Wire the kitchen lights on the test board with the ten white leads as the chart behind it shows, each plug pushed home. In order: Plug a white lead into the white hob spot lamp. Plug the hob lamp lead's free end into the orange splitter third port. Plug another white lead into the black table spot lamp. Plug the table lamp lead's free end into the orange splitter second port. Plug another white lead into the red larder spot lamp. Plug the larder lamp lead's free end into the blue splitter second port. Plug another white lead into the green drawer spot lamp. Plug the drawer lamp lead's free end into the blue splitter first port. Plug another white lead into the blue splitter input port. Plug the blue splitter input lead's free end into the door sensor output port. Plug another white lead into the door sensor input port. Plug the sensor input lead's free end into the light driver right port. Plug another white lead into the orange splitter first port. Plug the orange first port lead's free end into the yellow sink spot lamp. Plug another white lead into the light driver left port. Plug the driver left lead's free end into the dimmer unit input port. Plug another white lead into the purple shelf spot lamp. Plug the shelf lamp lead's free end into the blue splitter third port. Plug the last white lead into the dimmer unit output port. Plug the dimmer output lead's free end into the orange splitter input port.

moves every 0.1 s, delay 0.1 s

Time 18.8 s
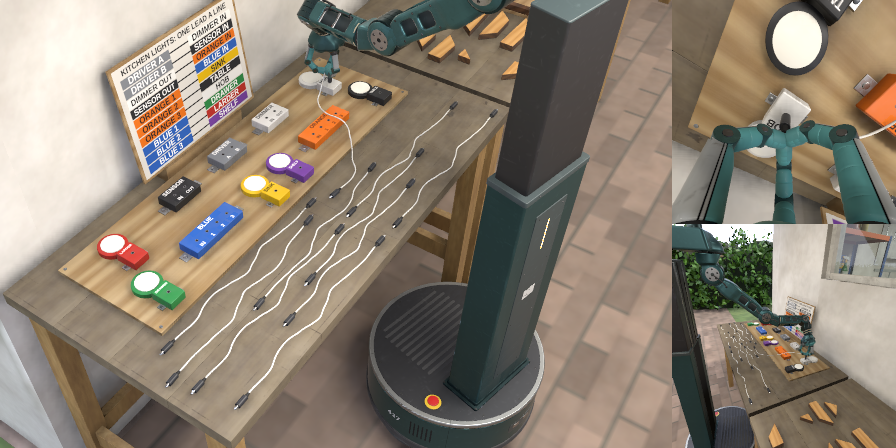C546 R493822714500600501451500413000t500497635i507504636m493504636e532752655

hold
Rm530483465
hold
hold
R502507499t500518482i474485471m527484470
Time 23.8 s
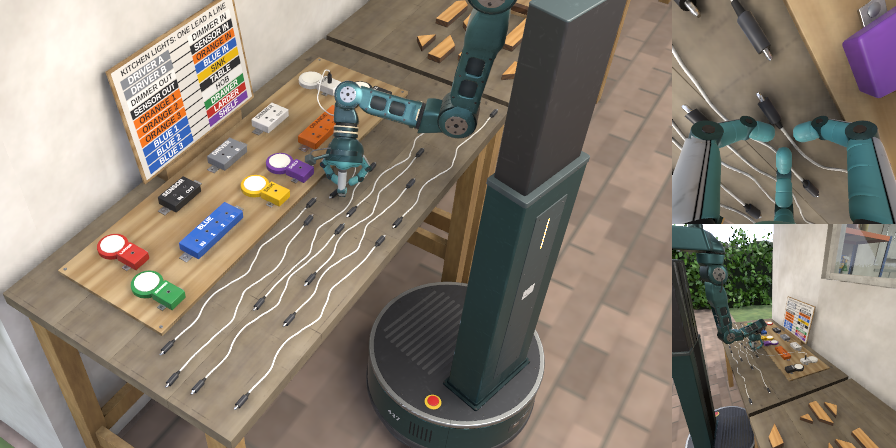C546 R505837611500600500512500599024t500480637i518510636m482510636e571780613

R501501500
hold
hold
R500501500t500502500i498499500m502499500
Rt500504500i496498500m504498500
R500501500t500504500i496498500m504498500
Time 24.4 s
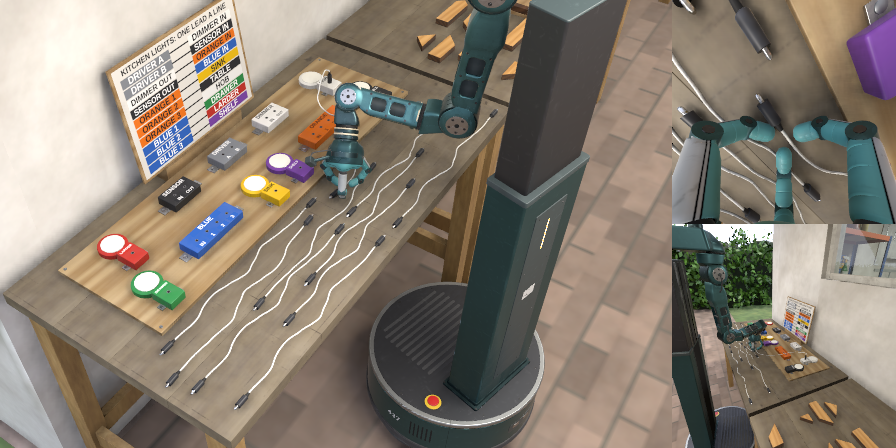C546 R505838611500600500512500599024t500480637i518510636m483510636e572780613

Rt500505500i496498500m504498500
Rt500504500i496498500m504498500
Rt500504500i496498500m504498500
Rt500504500i496498500m504498500
Rt500505500i496497500m504498500
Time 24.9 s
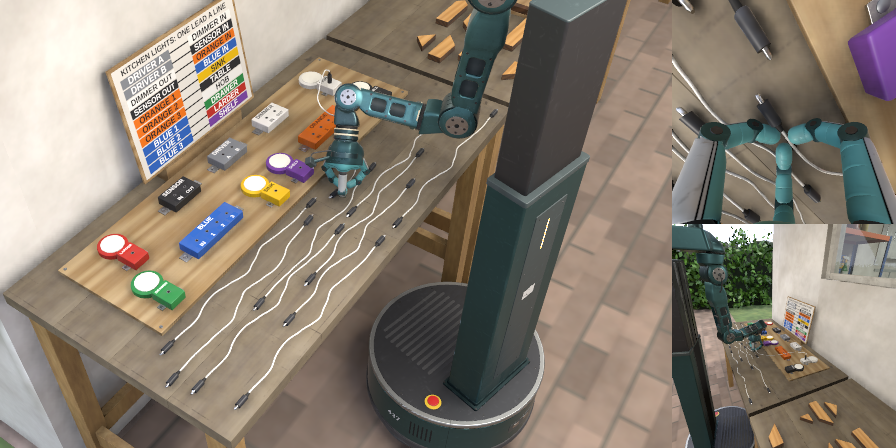C546 R505838611500600500512500599010t500487637i512507636m488507636e572780613

Rt500505500i495497500m504497500
Rt500505500m505497500
Rt500506499i495497499m505497499
R500500500t500506499i494497499m506497499
R500497500t500507495i491495493m508495493
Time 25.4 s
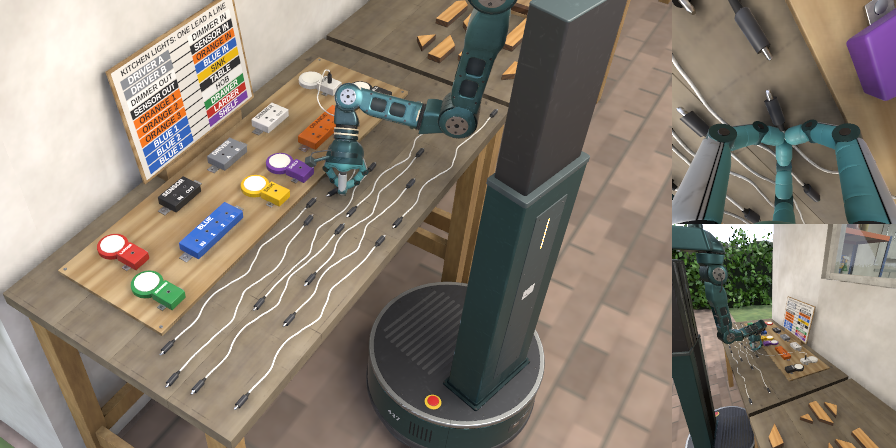C546 R505838611499600500512500599002t500492638i509505638m492505638e571780613

R500493500t500516485i479488479m521488479
R500487502t500525475i470483463m530483463
R500482503t500526474i469482460m530482460
R500481504i470482461m530483461
R499484505t500523478i471483465m529483465
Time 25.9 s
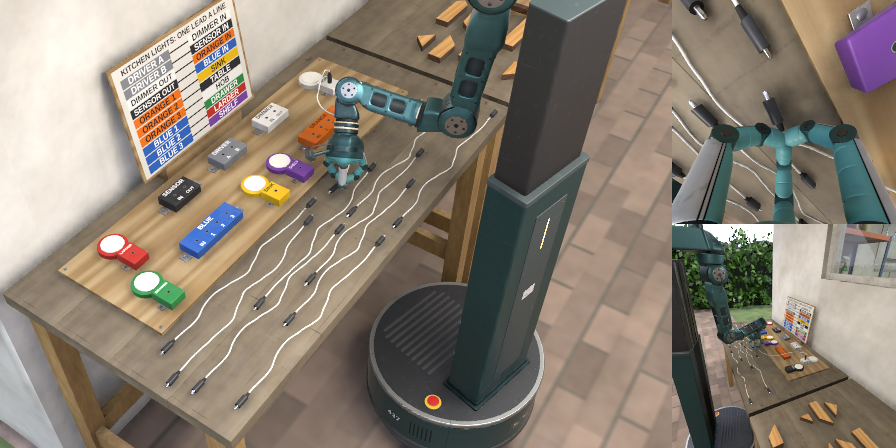C546 R505832612500600500512500599000t500495636i507504637m493504637e571780613

R499491504t500518482i474485471m526485472
R500497501t500515486i477487477m523487478
Rt500514487i479488480m521488480
Ri478487479m522487480
R500500500t500515486i477487477m523487478
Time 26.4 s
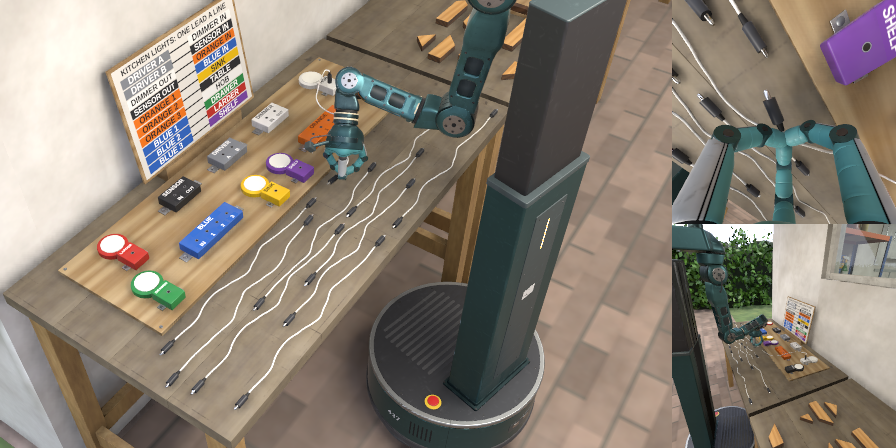C546 R505828613500600500512500599000t500496636i507504637m493504637e570780614

R500492501502498504500t500516485m523487477
R500482502505495510500i476486475m524486476
R501473502507492517500t500517484
R501466504509491523500t500518483i475485473m525485474
R500466509513488525500t500520480i473484469m527484469
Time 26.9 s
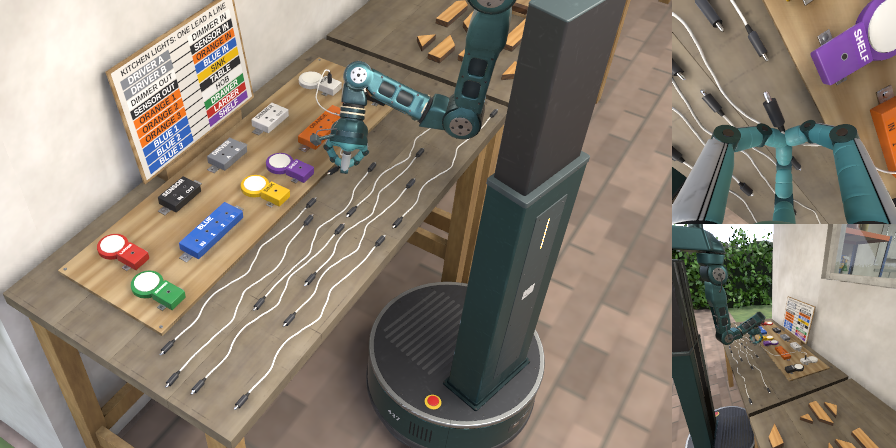C546 R504819614480598507504494600000t500496637i507504637m493504637e580781611

R497469514517484522500t500522477i471483464m529483465
R494476519521482516500t500523476i470483462m530483463
R493484521524481511500t500522477i471483464m529483465
R493492521525481507500t500520480i472484468m528484469
R493496520526480504500t500517484i475486474m525486475
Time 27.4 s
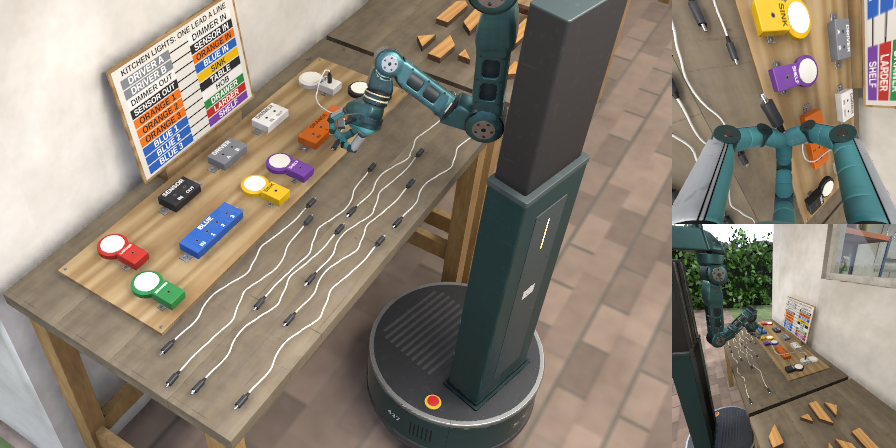C546 R501805624445579527480457588000t500496636i507504637m493504637e587780609

R494498519527480502500t500514487i478488479m521488480
R494500518527480501500t500512490i481489484m518489485
R494501518527480499500t500514487i478487479m521488480
R494501518526480496500t500513488i480488481m520488482
R493501520526480494500t500513488i480489482m519489483
